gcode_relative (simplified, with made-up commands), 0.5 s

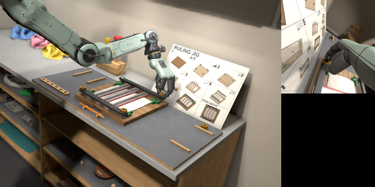R 720 -251 841, 0 1 -100, -15 -99 -1, 22, tips 19 36 148, 31 77 150, 8 77 149, -13 52 67. Base. Camera -349 -937 1406, 72 55 -42, 64 -75 12

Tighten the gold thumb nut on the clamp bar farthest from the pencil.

G91 G1 X-0.3 Y0.3 Z2.9 A0.0 B0.3 C34.8 S28.2
M100 (thumb) -0.6 -5.0 0.3
M100 (index) 0.3 4.9 0.3
M100 (middle) 0.0 4.8 0.4
